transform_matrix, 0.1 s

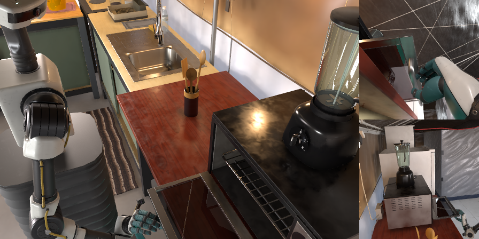R 254 -382 11, 63 -75 23, -34 0 94, 22, tips 15 28 124, 21 65 126, 4 65 125, -13 66 122, -28 68 110. Camera 95 -921 886, 31 72 -62, 92 -40 0
matrix: 0.702 -0.341 0.626 0.254 0.665 -0.001 -0.747 -0.382 0.255 0.940 0.226 0.011; gripper: 0.022; thumb: 0.015 0.028 0.124; index: 0.021 0.065 0.126; middle: 0.004 0.065 0.125; ring: -0.013 0.066 0.122; little: -0.028 0.068 0.110

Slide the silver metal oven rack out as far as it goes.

matrix: 0.723 -0.305 0.620 0.213 0.646 -0.016 -0.763 -0.376 0.242 0.952 0.185 0.034; gripper: 0.029; thumb: 0.015 0.023 0.124; index: 0.021 0.070 0.125; middle: 0.004 0.071 0.125; ring: -0.013 0.071 0.122; little: -0.028 0.073 0.110
